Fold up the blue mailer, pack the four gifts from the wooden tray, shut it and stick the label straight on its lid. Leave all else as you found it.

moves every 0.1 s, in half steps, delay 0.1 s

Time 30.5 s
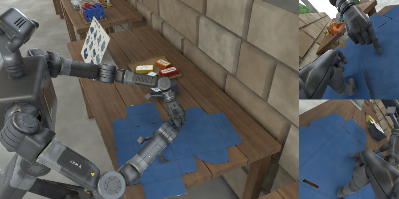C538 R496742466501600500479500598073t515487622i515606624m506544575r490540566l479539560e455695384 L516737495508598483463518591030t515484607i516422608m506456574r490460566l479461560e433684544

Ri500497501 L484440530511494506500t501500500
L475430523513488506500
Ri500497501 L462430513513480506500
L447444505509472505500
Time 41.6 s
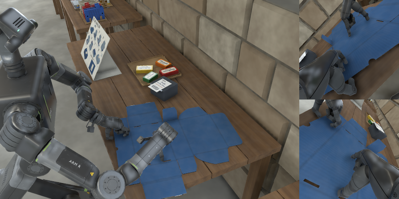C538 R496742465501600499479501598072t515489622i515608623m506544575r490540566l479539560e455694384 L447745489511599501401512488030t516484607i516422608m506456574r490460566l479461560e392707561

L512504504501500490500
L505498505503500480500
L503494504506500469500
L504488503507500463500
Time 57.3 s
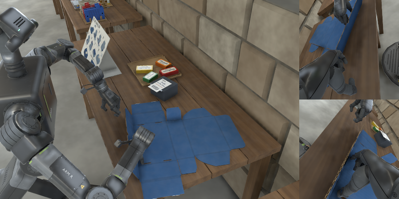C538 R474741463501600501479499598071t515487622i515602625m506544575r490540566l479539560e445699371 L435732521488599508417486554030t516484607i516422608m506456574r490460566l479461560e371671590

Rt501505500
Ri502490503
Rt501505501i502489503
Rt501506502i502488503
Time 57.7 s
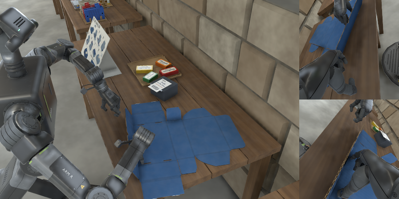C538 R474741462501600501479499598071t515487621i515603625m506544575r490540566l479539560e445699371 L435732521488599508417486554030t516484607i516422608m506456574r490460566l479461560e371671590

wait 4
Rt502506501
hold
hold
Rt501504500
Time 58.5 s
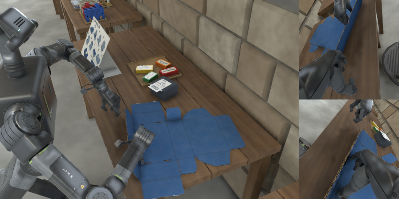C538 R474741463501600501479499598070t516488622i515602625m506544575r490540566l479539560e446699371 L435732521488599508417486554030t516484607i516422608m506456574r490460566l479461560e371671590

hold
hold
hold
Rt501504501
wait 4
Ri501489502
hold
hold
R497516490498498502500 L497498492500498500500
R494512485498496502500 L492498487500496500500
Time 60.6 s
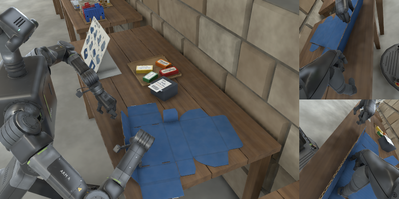C538 R471741457500600501469499595064t516492623i515599625m506544575r490540566l479539560e444697367 L430732516488599507415486550030t516484607i516422608m506456574r490460566l479461560e371674589

R497522490
R497522490498498502500
hold
Rt502499500
hold
Ri504494501
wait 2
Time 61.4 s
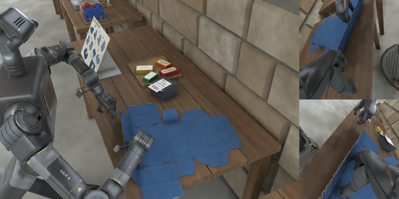C538 R471741457501600501469499595064t517492622i515599625m506544575r490540566l479539560e444697367 L430732516488599507415486550030t516484607i516422608m506456574r490460566l479461560e371674589

Ri504494502
Ri504493502
hold
Ri504492502
hold
hold
hold
hold
hold
Ri505493502
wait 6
Ri504493502
hold
hold
hold
Ri504494501
hold
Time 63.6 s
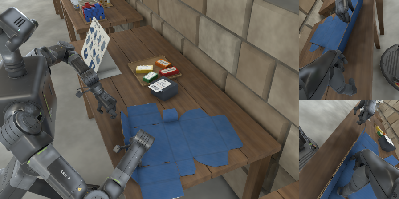C538 R471741457501600501469499595064t517492623i516599626m506544575r490540566l479539560e444697367 L430732516488599507415486550030t516484607i516422608m506456574r490460566l479461560e371674589

hold
hold
hold
Ri504493502
hold
Ri504492502
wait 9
Ri503493502
hold
hold
hold
hold
hold
hold
hold
Ri504494501
hold
hold
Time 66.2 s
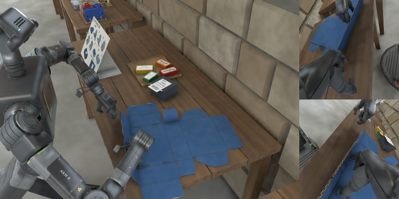C538 R471741457501600501469499595064t517492623i515599625m506544575r490540566l479539560e444697367 L430732516488599507415486550030t516484607i516422608m506456574r490460566l479461560e371674589

hold
Ri504493502
Ri504492502
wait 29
R495518489 L502498498
R497504492 L511498508500502500500
R499490494498500502500i503492502e506490497 L522498517500508500500
R505488509498508500500t500499501i502493502e510492503 L527498522500510502500
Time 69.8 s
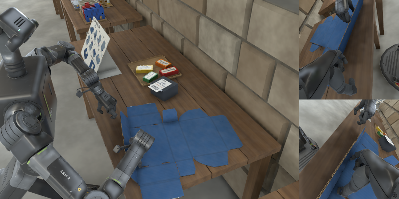C538 R470741456500600501469499595064t518492623i517598626m506544575r490540566l479539560e444697366 L431732516488599507415486551030t516484607i516422608m506456574r490460566l479461560e371674589

R509492521498516500500t498497501 L523500521500508502500
R509504525500518500500t497497500i498510498 L515500512500506500500
R510510519500516500500i497513497 L509500507500500500500
R505518509500510500500i497511497 L527500510500486498500
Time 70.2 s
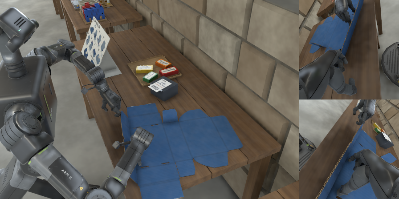C538 R472740459500600500478500598066t516488623i518594627m506544575r490540566l479539560e445697368 L436732520488599507418486556030t516484607i516422608m506456574r490460566l479461560e371672590

R502522502i498506498 L553500515499474496500
R500520498 L567502511499466496500i499501500e534524488
R500518498i499504498 L570502503499462496500
L566502488499460494500
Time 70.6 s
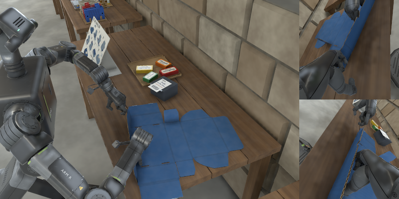C538 R472742461500600501482499598071t515487623i515604624m506544575r490540566l479539560e445698369 L444732522489599505410488543030t516484607i516422608m506456574r490460566l479461560e375674588

Ri500505498 L557502477499460492500
L549502468499460492500i499499500
Ri500507498 L543504463499460492500
Rt500502500 L536504454499464490500
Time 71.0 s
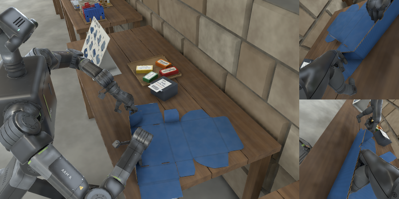C538 R472742461500600501482499598071t515487622i515603625m506544575r490540566l479539560e445698369 L456732518494600501402494516029t516484607i516423608m506456574r490460566l479461560e384684582

Ri500507497 L531504448499468490500i499499499
Ri500505498 L526502443501480494500
Rt500503501 L522500442500494498500
Rt500505501 L516498456502514500500i499499500
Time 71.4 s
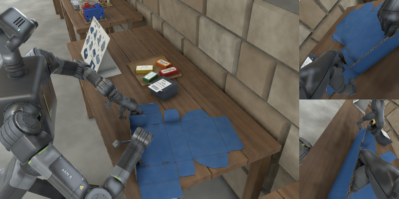C538 R473742461500600500482500598074t515487622i515608623m506544575r490540566l479539560e445698369 L462733508500600499400500494030t516484607i516422607m506456574r490460566l479461560e393696572

Rt500506502i500501500 L510498473502530500500e515488506
L504500486500538500500
Rt500505501i501500500 L503500492498538500500
Ri501500500 L501498490498538500500t499500500
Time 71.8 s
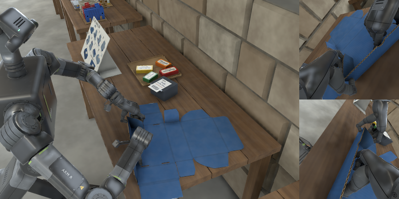C538 R472742461500600499482501598074t515487622i515608623m506544575r490540566l479539560e445698370 L465733502500600500401500511030t516484607i516421607m506456574r490460566l479461560e397695570

Ri501499500 L499498490500538500500
L499498490500536500500
Ri500498501 L499500490500536500500i500501500
Rt499505501i500497501 L497500492500538500500
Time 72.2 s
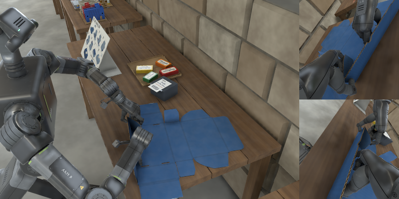C538 R473742461501600499482501598074t516488622i515609622m506544575r490540566l479539560e445698370 L464733500500600500407500536031t516485607i516421607m506456574r490460566l479461560e397691574

Ri500496501 L497500492500538502500t500499499
Ri500495501 L497498492500536502500
Ri501493502 L497498492500536500500
Ri501491503 L495498491498536500500t500499500
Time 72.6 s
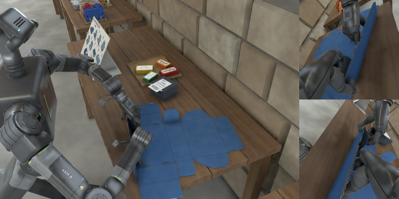C538 R473742461501600499482501598074t515487622i515608622m506544575r490540566l479539560e445698370 L463733498500600500420499560030t516484607i516422607m506456574r490460566l479461560e398687576

Ri501489504 L495500491498538500500
Ri501487504 L495500491500538500500
Ri501485504 L495500493500534500500i499500501
Rt499506501i501485504 L497498496500522500500
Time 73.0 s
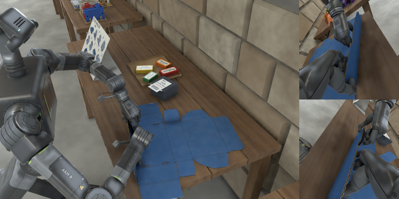C538 R473742461500600500482500598073t515487622i515606623m506544575r490540566l479539560e445698369 L462733497500600500438500578029t516484607i516422607m506456574r490460566l479461560e399684577

L500498498500506502500t499499499
L504500501500486502500
L508500503500470500500
Rt498506501 L509500505502462500500i500500499
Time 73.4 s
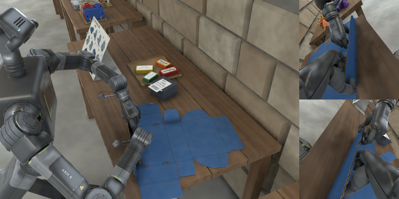C538 R473742461500600501482500598072t516487622i515605624m506544575r490540566l479539560e445698369 L462733496500600499442500582029t517484607i516422608m506456574r490460566l479461560e400684577

L509500507502460500500t499500500
L509500507500460500500
L507500509500460500500t498500500e495512495
L507498509500460500500t498501500
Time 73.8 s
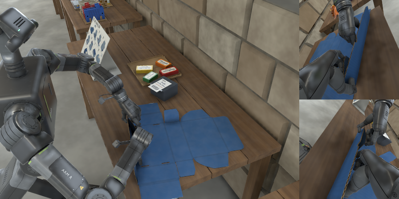C538 R473742461500600501483499598072t515487622i515604624m506544575r490540566l479539560e445698369 L463733498500600500422500563029t516483607i516422607m506456574r490460566l479461560e398687576

L507494509502462500500i500501500
L503468506500474500500
L501442508
L507434523500506500500
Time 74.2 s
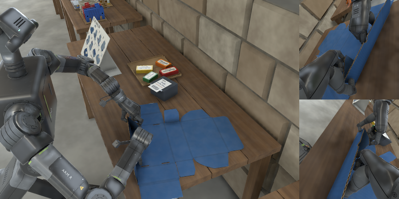C538 R472742461500600501483499598072t515487622i515604624m506544575r490540566l479539560e445698369 L464731500500600500409500541030t515484607i516422608m506456574r490460566l479461560e398689575

L515446540500518500500
L523468555498530498500t501500500
Ri500487503 L525488568497536496500t501500500
L529496572495538495500
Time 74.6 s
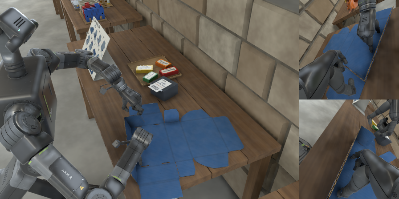C538 R472742461500600501483499598072t515487622i515604624m506544575r490540566l479539560e445698369 L466720507501600499414501551030t515484607i516423608m506456574r490460566l479461560e396681580

L527498572497538496500
L523504572497538496500
L519514571497538496500
L511528570496538497500
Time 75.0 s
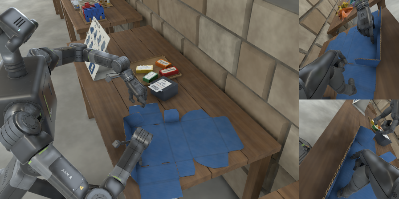C538 R472742461500600501482499598072t515487622i515604624m506544575r490540566l479539560e445698369 L472720522504600496430506572030t515484607i516423608m506456574r490460566l479461560e390674585

L503538569496540497500
Ri501487503 L499546568496540497500
L497548568496540497500
L498552562496536497500
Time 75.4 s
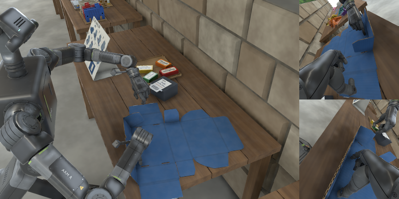C538 R472742462500600501482499598072t515487622i515604624m506544575r490540566l479539560e445698369 L473727537504600492452509587030t515484607i516423608m506456574r490460566l479461560e389675585

L497556552496532497500
L500554530498520500500
L501548510500508500500
L500530500
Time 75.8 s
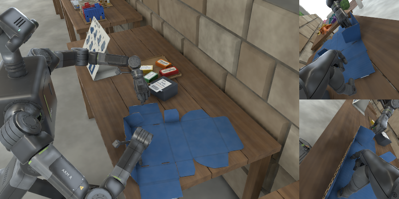C538 R472742462500600501482499598072t515487622i515604624m506544575r490540566l479539560e445698369 L472738547503599487472513595030t515484607i516423608m506456574r490460566l479461560e393680582

hold
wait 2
L502500498
hold
hold
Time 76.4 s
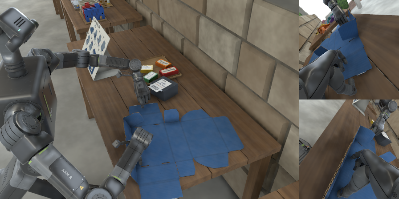C538 R472742462500600501482499598072t515487622i515604624m506544575r490540566l479539560e445698369 L472742548503599488473512595030t515484607i516423608m506456574r490460566l479461560e393682581

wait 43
Rt498507502
hold
hold
Rt498506501
hold
hold
Ri501488503
hold
L501504496502504500500
L501512494502506500500
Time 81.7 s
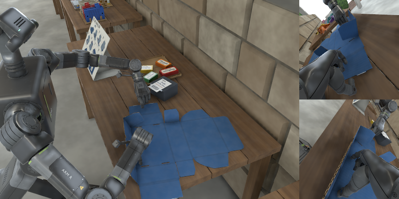C538 R472742462500600501483499598072t515487622i515604624m506544575r490540566l479539560e445698369 L472742548503599488473512595030t515484607i516423608m506456574r490460566l479461560e393682581

L501516494
L501516496500502500500
L503512494
L502508488
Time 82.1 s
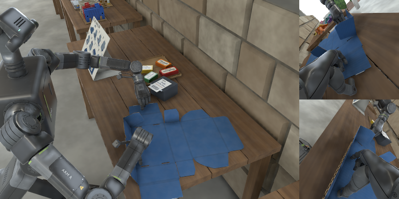C538 R472742462500600501483499598071t515487622i515604624m506544575r490540566l479539560e445698369 L472745547503599489476512596030t516484607i516423608m506456574r490460566l479461560e394683580

L502508482e504498499
L503508478
L504504484492500499500t501500500
L501498490482500496500
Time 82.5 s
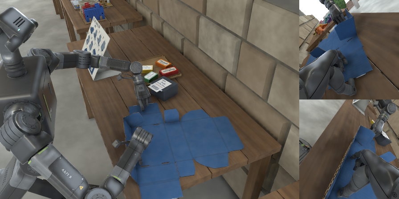C538 R472742462500600501483499598071t515487622i515603624m506544575r490540566l479539560e445698369 L473745545503599489475511596030t515485607i516423608m506456574r490460566l479461560e395683580

L501490492474502495500t501499500
L501480492472502494500
L501468490474500495500t501498499
L502460486478500495500t501497499
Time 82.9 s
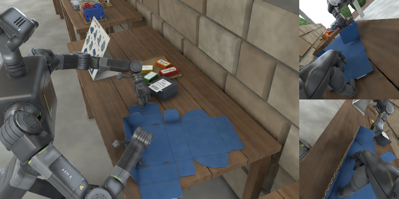C538 R473741462500600501483499598071t515487622i515603624m506544575r490540566l479539560e445698369 L473742544507596474477527593032t516486608i516423608m506456574r490460566l479461560e394685579

L502460482484500496500t501496498
Rt499506501 L503462476488502496500
L503468476t501496498
L503478478
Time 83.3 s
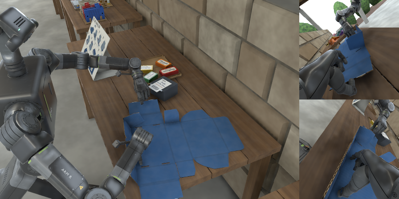C538 R473741462500600501482499598070t514488622i515601625m506544575r490540566l479539560e445698369 L473734542509593465478536590030t516485607i516423608m506456574r490460566l479461560e392684580

Rt499505501 L501492492508500503500t501497499
L499506508519500507500t501497499
L497526520527500508500
Rt500505501 L497542524529500508500
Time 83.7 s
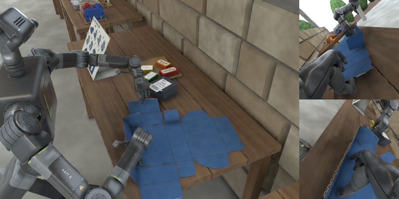C538 R473741461500600501482499598069t514488622i516601625m506544575r490540566l479539560e445698369 L473734543507596473477528593027t516482606i516423608m506456574r490460566l479461560e392682581

L497534520522500505500t500502501
Ri500490502 L501514510510500503500t499503501
Rt500504501
hold
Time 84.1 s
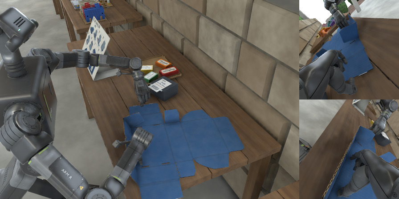C538 R473741461500600501482499598069t515488622i515601625m506544575r490540566l479539560e445698369 L472740547504599485476516596029t516483607i516423608m506456574r490460566l479461560e393682581

hold
hold
L500500498
Rt501504501
hold
hold
hold
hold
hold
hold
hold
hold
hold
hold
hold
hold
Rt501504501
hold
hold
hold
Rt502504501
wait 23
Rt502504500
hold
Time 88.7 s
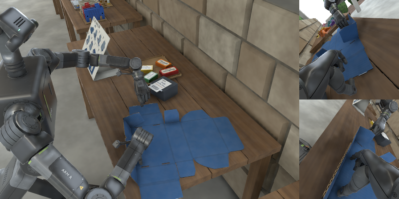C538 R473741462500600502482498598069t515488623i515601625m506544575r490540566l479539560e445698369 L472740547504599485476516596029t516484607i516423608m506456574r490460566l479461560e393682581

hold
Rt502505501
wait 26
Rt502504501
L502506498502500500500
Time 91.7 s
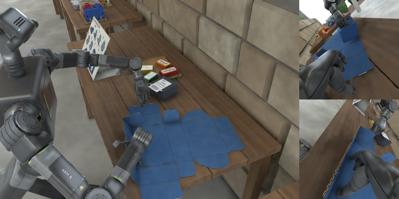C538 R473741462500600501482499598069t515488622i515601625m506544575r490540566l479539560e445698369 L472740547504599485476516596029t516484607i516423608m506456574r490460566l479461560e393682581

Rt503504501 L503524494506500501500e504500499
L501534492508500501500
L501528494
L501516494
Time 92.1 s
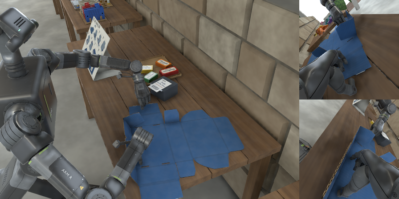C538 R473741462500600501482499598069t515488622i516601625m506544575r490540566l479539560e445698369 L472744546503599488476512596029t516484607i516423608m506456574r490460566l479461560e394682580

L503508492
L502508484
L503508478
L503506478494500501500
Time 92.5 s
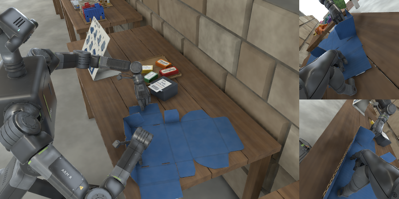C538 R473741462500600501482499598069t515488622i515601625m506544575r490540566l479539560e445698369 L473745545504599489476511596030t516484607i516423608m506456574r490460566l479461560e395683580

L502502486484500498500
L501494490476500495500
L499484492474500495500t501498500
L501472490474502495500
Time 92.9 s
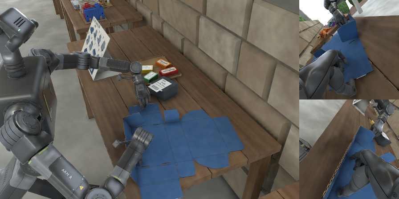C538 R473741462500600501482499598069t516488622i515601625m506544575r490540566l479539560e445698369 L473744544506598480476521595031t515486608i516423608m506456574r490460566l479461560e394684579

L502462488476502495500t501497499
L502466486480500495500t501496498
hold
Lt501495498
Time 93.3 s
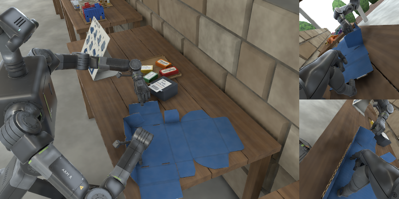C538 R473741462500600501482499598069t516488622i516600625m506544575r490540566l479539560e445698369 L473738543509594467477534591031t516486608i516423608m506456574r490460566l479461560e393685580

Lt501496498
Lt501496498
Rt502503500
hold
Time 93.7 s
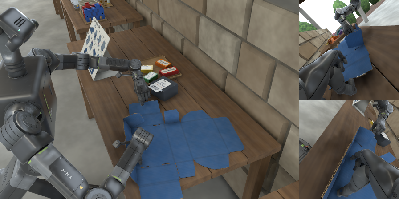C538 R473741461500600502482498598068t517488622i516599625m506544575r490540566l479539560e445698369 L473737543509594466477535591029t516484607i516423608m506456574r490460566l479461560e392685580

Rt502504501
Rt502503501 Lt501498499
hold
hold
Ri499493501 Lt501499499
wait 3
Lt501500500
hold
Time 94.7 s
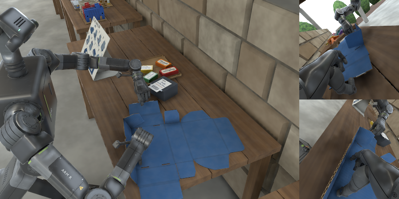C538 R473741461500600502482498598068t517488622i515598626m506544575r490540566l479539560e445698369 L473737543509594466477535591028t516483606i516423608m506456574r490460566l479461560e392685579

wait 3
Ri500493501 Lt502499499
hold
hold
L499498492
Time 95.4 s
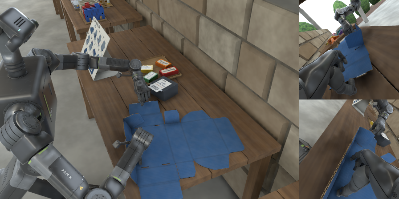C538 R473741461500600502482498598068t517488622i515598625m506544575r490540566l479539560e445698369 L473737543509594466477535591029t516484607i516423608m506456574r490460566l479461560e393685579

Ri500493502
hold
hold
hold
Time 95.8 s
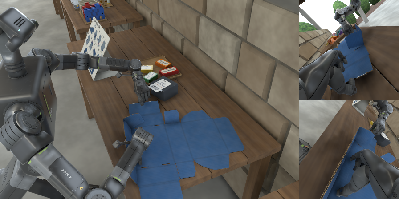C538 R473741461500600502482498598067t517488622i515598626m506544575r490540566l479539560e445698369 L473737542509594466477535591029t517484607i516423608m506456574r490460566l479461560e392685580

Ri500494501
Ri500495501
Lt500499500
Ri500496500
Ri500497500
hold
Lt500500499
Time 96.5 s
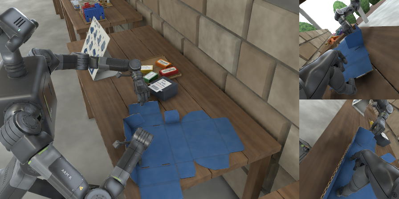C538 R473741461500600502482498598067t518488623i515598625m506544575r490540566l479539560e445698369 L473737542509594466477535591029t516484607i516423608m506456574r490460566l479461560e392685579

Ri500496501
Rt501503500
Ri500495501
Rt501504500
Rt502503501i500494502
Rt501503501
hold
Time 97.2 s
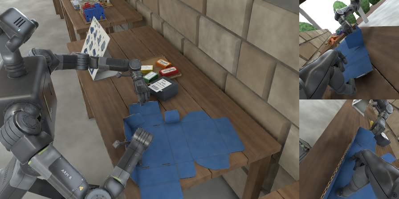C538 R473741461500600502482498598067t518488622i515597626m506544575r490540566l479539560e445698369 L473737542509594466477535591029t516484607i516423608m506456574r490460566l479461560e392685579

hold
Ri501497500
Ri501498500
Ri501499500
Ri500499500
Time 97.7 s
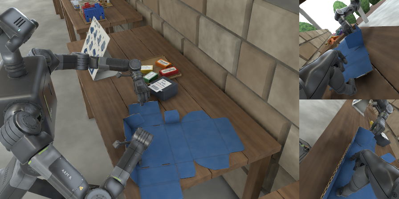C538 R473741461500600502482498598067t518489622i516598626m506544575r490540566l479539560e445698369 L473737542509594466477535591030t516484607i516423608m506456574r490460566l479461560e392685579

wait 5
Ri500498500
Ri500497501
hold
Ri500496501
Lt500499500
hold
hold
Lt500499499
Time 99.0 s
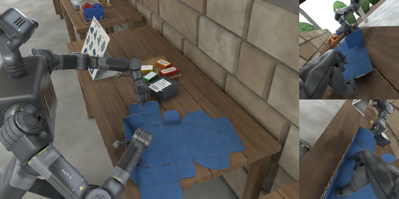C538 R473741461500600502482498598067t518489622i515598626m506544575r490540566l479539560e445698369 L473737542509594466477535591029t516484607i516423608m506456574r490460566l479461560e392685579

hold
hold
Ri500496501
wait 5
L501488492494502499500
L502478488490502499500
L502472482488502498500
L503470478488502498500
L503474474490502499500
